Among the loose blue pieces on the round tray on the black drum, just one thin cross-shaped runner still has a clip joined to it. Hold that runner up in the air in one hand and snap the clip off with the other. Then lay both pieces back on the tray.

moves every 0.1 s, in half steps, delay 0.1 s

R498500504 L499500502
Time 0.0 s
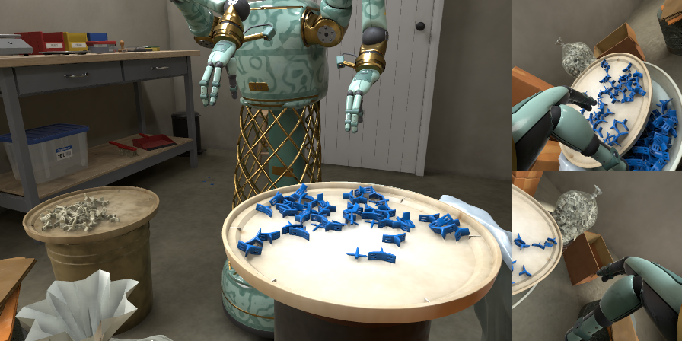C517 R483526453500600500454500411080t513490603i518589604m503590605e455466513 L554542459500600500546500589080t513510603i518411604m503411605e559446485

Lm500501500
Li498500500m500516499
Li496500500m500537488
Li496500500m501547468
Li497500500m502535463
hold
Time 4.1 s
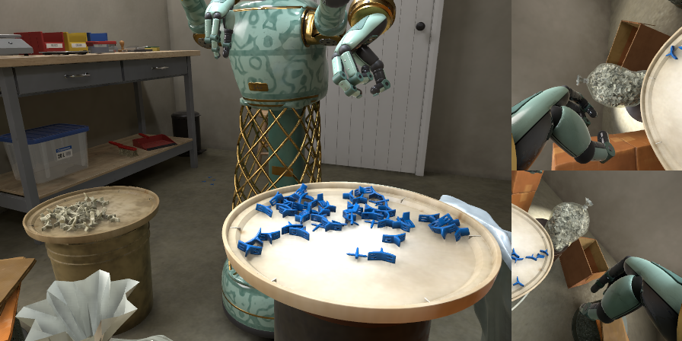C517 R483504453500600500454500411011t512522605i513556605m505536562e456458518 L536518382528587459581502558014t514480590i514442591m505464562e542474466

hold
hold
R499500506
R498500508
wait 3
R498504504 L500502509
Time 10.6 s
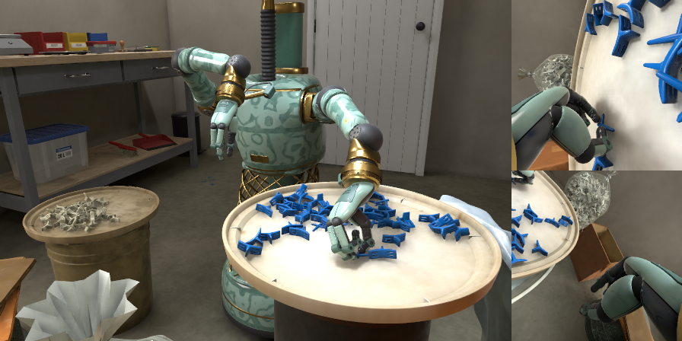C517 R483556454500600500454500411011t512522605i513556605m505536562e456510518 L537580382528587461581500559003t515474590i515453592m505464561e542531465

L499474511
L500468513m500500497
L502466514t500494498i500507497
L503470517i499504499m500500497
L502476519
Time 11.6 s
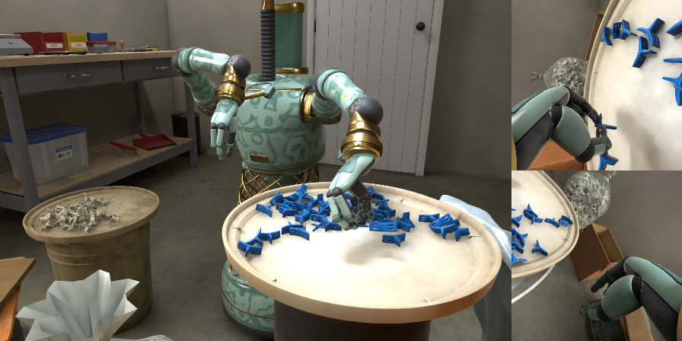C517 R483556454500600500454500411011t512522605i513556605m505536562e456510518 L537569385528587461581500559001t515473591i516455591m505463553e541521468

hold
Lt501493496
L498498508
Lt500493496
hold
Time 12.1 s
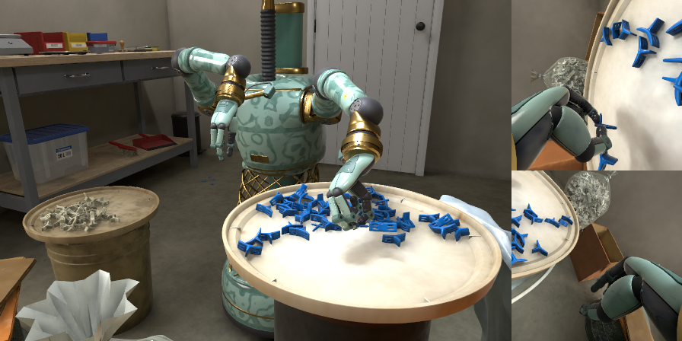C517 R483556454500600500454500411011t512522605i513556605m505536562e456510518 L537569386529587461581500559001t515473591i516455591m505462553e541521469

hold
R503498499498498499500 L498490513497508496500
R506494496497494496500 L496482522497518492500i501505498
R510488494495490493500 L491478531497528487500
R512486490491488491500 L491480536495538484500
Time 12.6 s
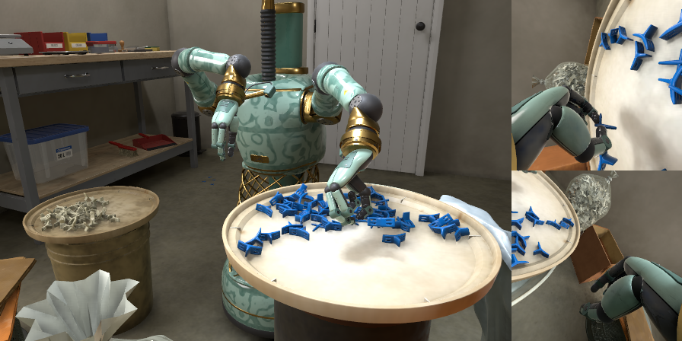C517 R484556453501600499456500410011t512522605i513556605m505536562e456510518 L537567388528586458584498554001t515473591i516455591m505462553e540518470

R512484488491488491500 L490482542494544481500
R513484487492486489500 L488484546495548479500
R514484485490484488500 L488486547494550477500e514472516
R516484486490484488500 L488490546494550477500
R516484486490486488500 L488492546495550478500
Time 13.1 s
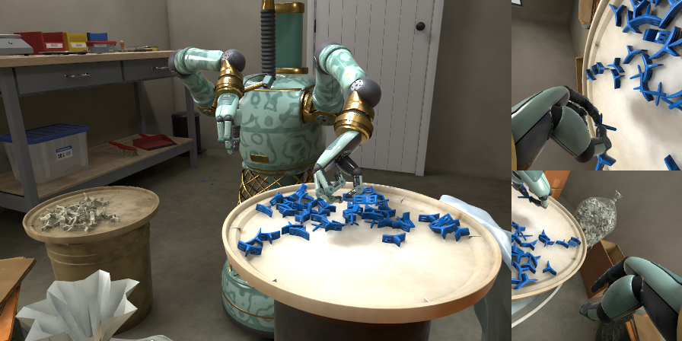C517 R488551449511599492468496405011t512522605i513556605m505536562e453511518 L534562398522578442597483515001t514473591i517455591m505462553e543507477

R516486486490486488500 L488494546495552478500
R516488486490484488500 L489496544495552478500
R516486486490484488500 L489496544495550478500
R516488486490486488500 L489498544493550479500
R516490486488486488500 L489498544493550479500
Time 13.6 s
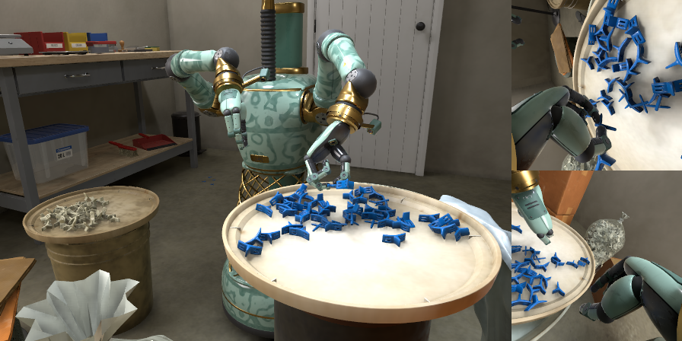C517 R493547444523596486481490402011t512522605i513556605m505536562e452514517 L530561409507572430588463470001t514473591i517455591m505462553e545501482

R516492486488484488500 L489498544495550478500e504490511
R515492487490484488500 L489500544495550478500t501492495e499492511
R518494487490486488500 L490502542495550479500e483494512
R518496487490486488500 L488500541493550479500e471496513
R518498487490484488500 L488502541494550477500e469496513
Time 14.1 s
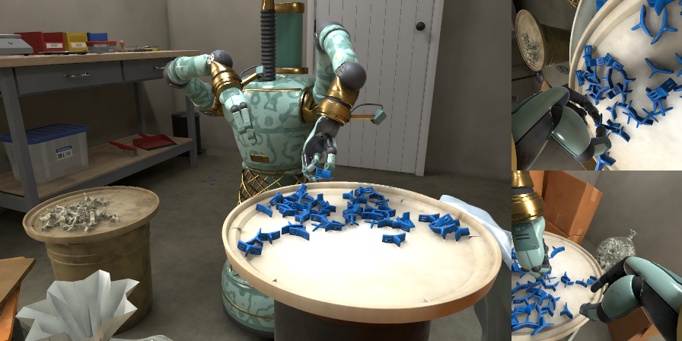C517 R498545439536591481494482402011t512522605i513556605m505536562e450518515 L527560420486568428556445438001t514473591i517455591m505462553e544497487

R520502487490484488500 L490504542494550477500e464498513
R520506487490486488500 L490504542495550479500e461500516
R519508489490486488500 L488504541495550479500e463502515
R518514491491486491500 L489504535496544480500i499504498
R517516493493488492500 L492506530495536482500
